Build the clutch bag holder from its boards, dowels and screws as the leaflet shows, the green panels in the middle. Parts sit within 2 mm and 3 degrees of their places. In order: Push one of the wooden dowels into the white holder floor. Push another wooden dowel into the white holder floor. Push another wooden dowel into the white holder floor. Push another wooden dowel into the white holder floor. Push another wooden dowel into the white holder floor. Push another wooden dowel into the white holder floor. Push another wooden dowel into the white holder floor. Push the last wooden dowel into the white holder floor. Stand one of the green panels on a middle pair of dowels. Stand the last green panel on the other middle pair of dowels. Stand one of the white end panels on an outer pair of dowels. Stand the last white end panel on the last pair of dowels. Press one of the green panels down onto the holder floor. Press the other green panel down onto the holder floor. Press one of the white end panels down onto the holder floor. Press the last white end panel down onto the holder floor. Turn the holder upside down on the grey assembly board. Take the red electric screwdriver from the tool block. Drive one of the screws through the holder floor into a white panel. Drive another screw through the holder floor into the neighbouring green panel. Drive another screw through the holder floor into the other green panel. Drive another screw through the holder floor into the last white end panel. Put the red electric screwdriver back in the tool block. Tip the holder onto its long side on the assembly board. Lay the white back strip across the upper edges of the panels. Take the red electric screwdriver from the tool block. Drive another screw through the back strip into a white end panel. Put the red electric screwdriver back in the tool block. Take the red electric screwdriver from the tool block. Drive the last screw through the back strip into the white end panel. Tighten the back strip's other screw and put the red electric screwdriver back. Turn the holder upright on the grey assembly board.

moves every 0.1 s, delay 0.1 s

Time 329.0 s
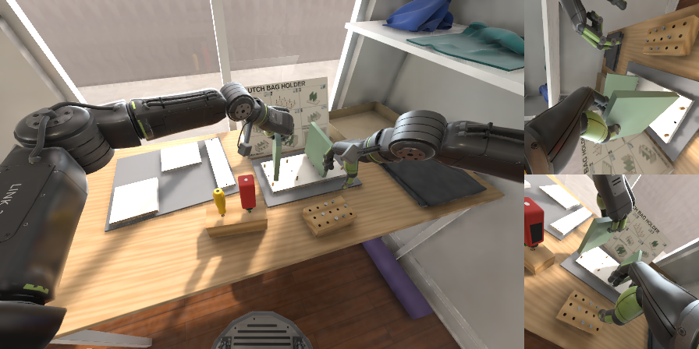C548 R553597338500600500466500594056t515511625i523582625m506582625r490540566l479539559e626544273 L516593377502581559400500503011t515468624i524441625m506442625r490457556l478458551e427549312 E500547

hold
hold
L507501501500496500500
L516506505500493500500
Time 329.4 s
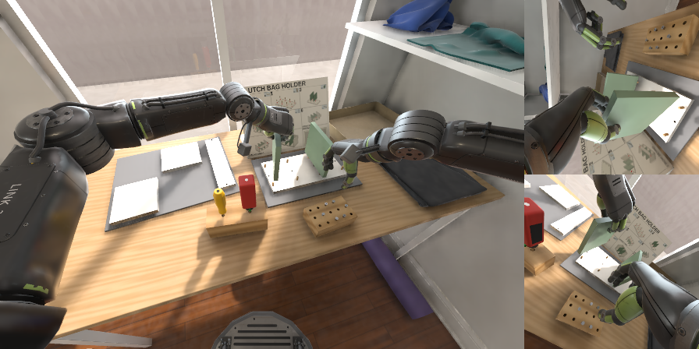C548 R553597338500600500466500594056t515511625i523582625m506582625r490540566l479539559e626544273 L517594378500581558400500501011t514468624i524442625m506442625r490457556l478458551e429549312 E500547

L526511511500490500500
L533516516501487500500
L536517517501487500500
L534516516501487500500
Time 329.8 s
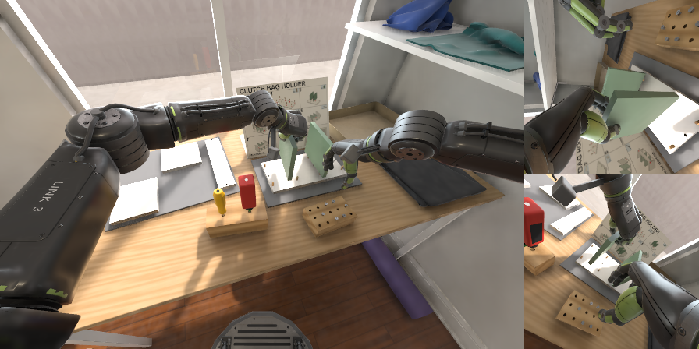C548 R553597338500600500466500594056t515511625i523582625m506582625r490540566l479539559e626544273 L530601385490581557401500483011t514468624i524442625m506442625r490457556l478458551e447552314 E500547

Re499499501 L525511511501489500500e543517497
L516506506501492499500e530517497
L506502502501495499500
hold
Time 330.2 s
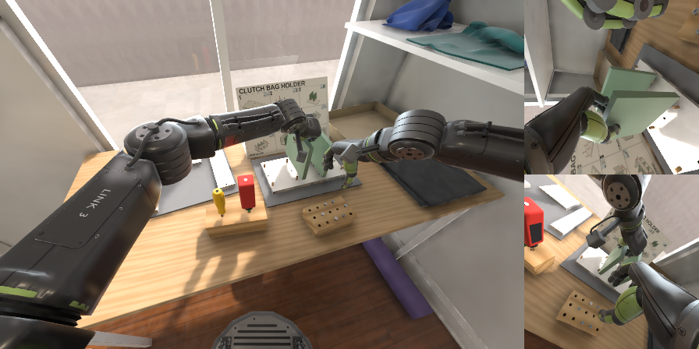C548 R552597338500600500466500594056t515511625i523582625m506582625r490540566l479539559e625543273 L537605389483581556404500471011t515468624i524442625m506442625r490457556l478458551e460557313 E500547

hold
Lm500509495
hold
hold
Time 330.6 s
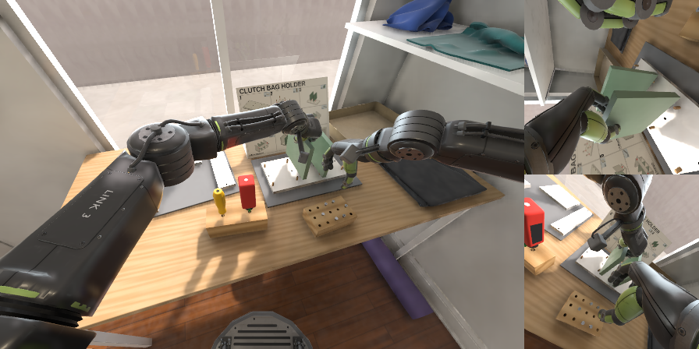C548 R553597338500600500466500594056t515511625i523582625m506582625r490540566l479539559e625544273 L538605389483581556404500471011t514468624i524442625m507442625r490457556l478458551e460557313 E500547

hold
L500498498
hold
hold
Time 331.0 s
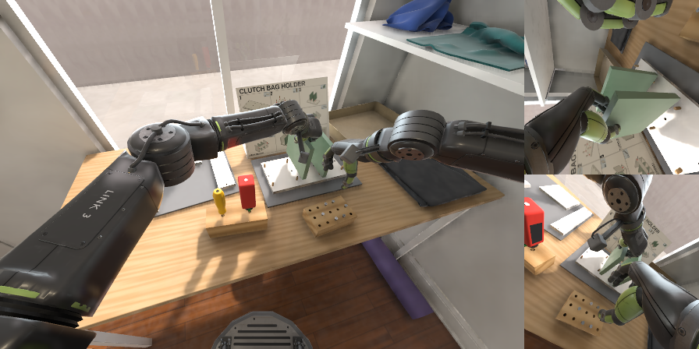C548 R553597338500600500466500594056t515511625i523582625m506582625r490540566l479539559e625544273 L538605389483581556404500471011t515468624i524442625m507442625r490457556l478458551e461557313 E500547

hold
L493500498499500500500
L488503498499500499500e492509502
L490505499499500499500e493512500
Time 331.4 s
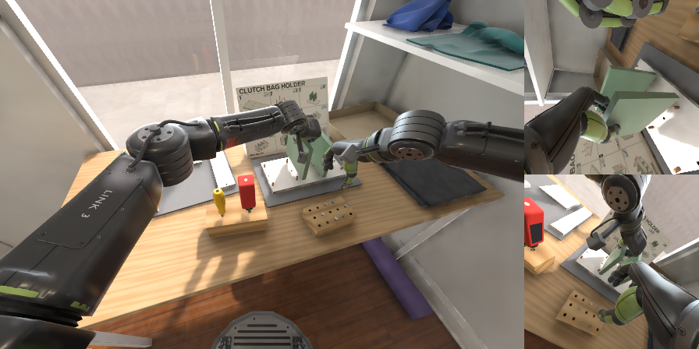C548 R553597338500600500466500594056t515511625i523582625m506582625r490540566l479539559e625544273 L536606389483581556404500471011t514468624i524442625m507442625r490457556l478458551e458559313 E500547

L494505499e498510499
hold
hold
Lt501485496
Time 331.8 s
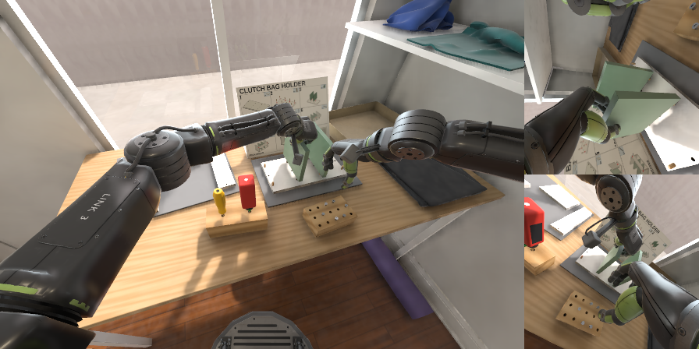C548 R553597338500600500466500594056t515511625i523582625m506582625r490540566l479539559e626543273 L535608389484582555404501471011t514468624i524442625m507442624r490457556l478458551e457561313 E500547

hold
L499499498
L499501498
L499503498
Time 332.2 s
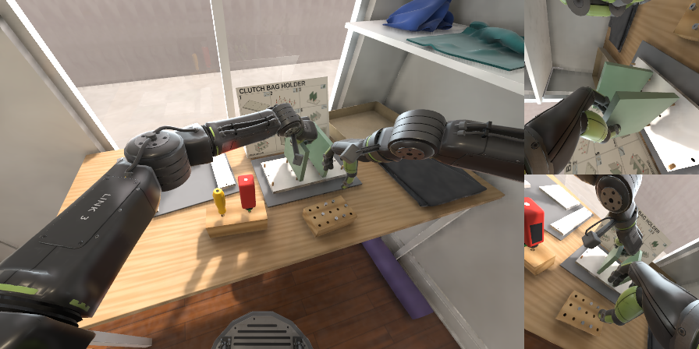C548 R553597338500600500466500594056t515511625i523582625m506582625r490540566l479539559e625543273 L535609389484582555404501471011t515468625i524442625m507442624r490457556l478458551e457561313 E500547

L499504498
L499505498
L499508498
L498511498
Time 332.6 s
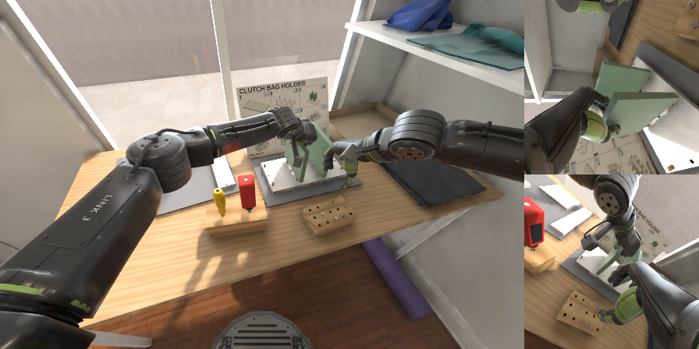C548 R553597338500600500466500594056t515511625i523582625m506582625r490540566l479539559e626544273 L535610389484581556404501471011t514468625i524442625m507442624r490457556l478458551e458562314 E500547

L498511498499500500500
Lt504485495
hold
hold
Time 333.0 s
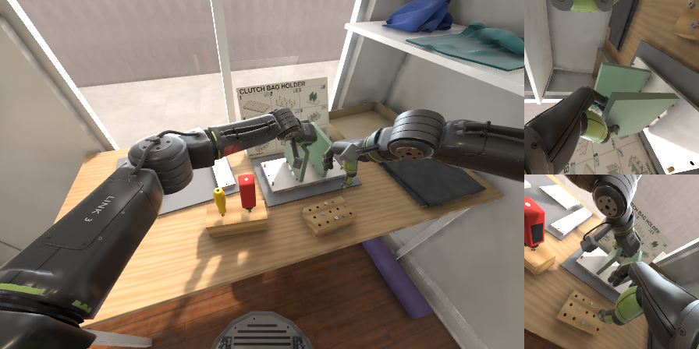C548 R553597339500600500466500594056t515511625i523582625m506582625r490540566l479539559e626544274 L535610389484581556404502471011t512468624i523442625m507442624r490457556l478458551e458563314 E500547

L497505498
L497501498
L497498498t506484496m499508497
L498496498
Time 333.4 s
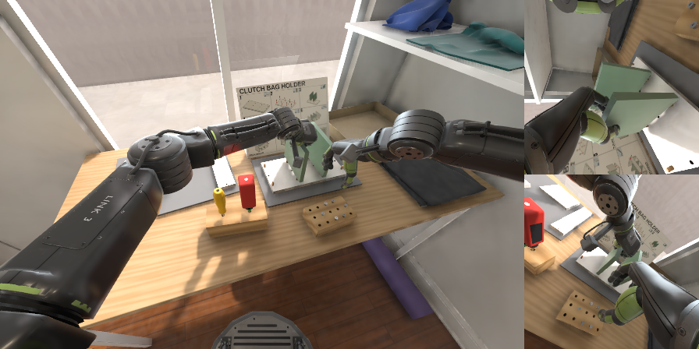C548 R553597339500600500466500594056t515511625i523582625m506582625r490540566l479539559e625544273 L535610389484582555404501471011t514468624i524442625m507442624r490457556l478458551e458562313 E500547

L498496498
hold
hold
L499497499
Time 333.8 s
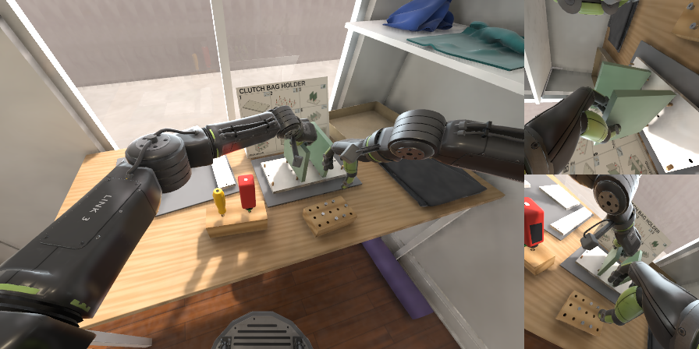C548 R553597338500600500466500594056t515511625i523582625m506582625r490540566l479539559e625543273 L535610388484582555404501471011t516468625i524441625m507442624r490457556l478458551e457562313 E500547

hold
Lt501484495i498509497
hold
L499494498
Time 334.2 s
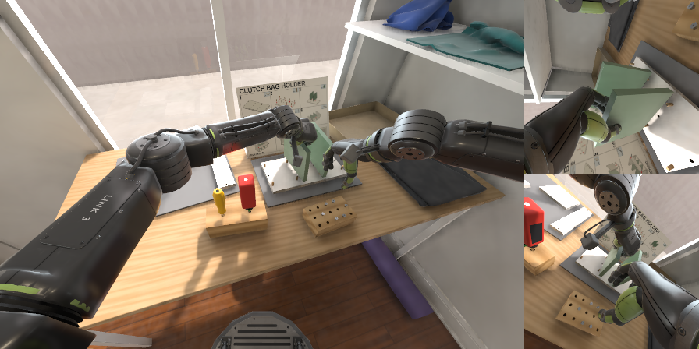C548 R553597338500600500466500594056t515511625i523582625m506582625r490540566l479539559e625544273 L535609389484582555404501471011t516468625i523441626m506443624r490457556l478458551e457562313 E500547

L499490498
L499491498
hold
hold
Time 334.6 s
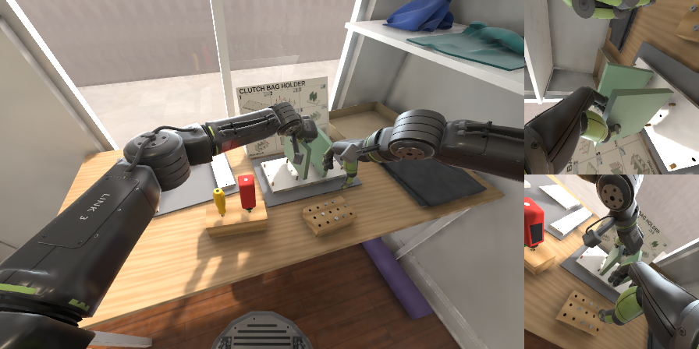C548 R553597338500600500466500594056t515511625i523582625m506582625r490540566l479539559e625543273 L535607388484582555404501471011t516468625i523441626m506443624r490457556l478458551e457561313 E500547

hold
hold
L499499499500505504500
L499500499500509507500
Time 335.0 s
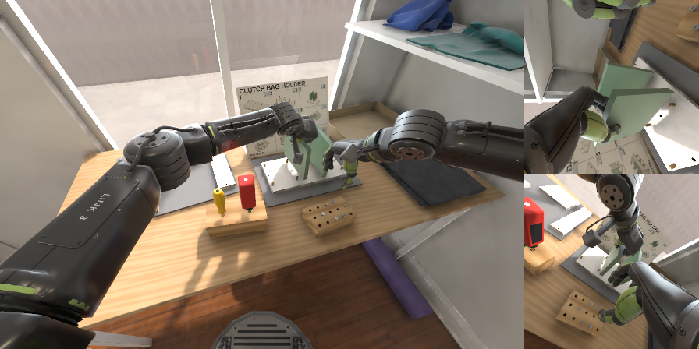C548 R553597338500600500466500594056t515511625i523582625m506582625r490540566l479539559e626544273 L535607389484582555404498474011t516468625i523441626m506443624r490457556l478458551e458561313 E500547

L499501499500506506500t500485495
L499503498500502503500
hold
hold
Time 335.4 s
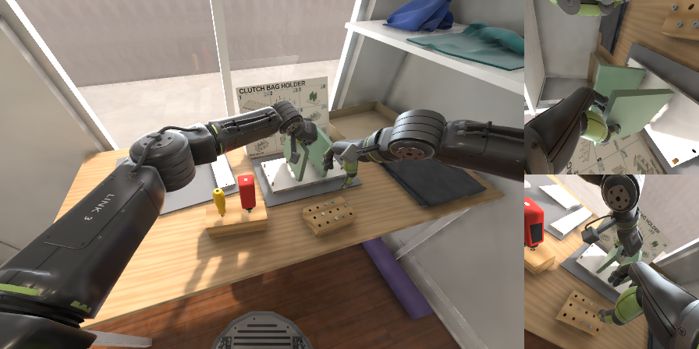C548 R553597338500600500466500594056t515511625i523582625m506582625r490540566l479539559e625544273 L535609389482581556402493479011t515468625i523441625m506443624r490457556l478458551e460561313 E500547

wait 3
L499499499
hold
L500498498500499500500
hold
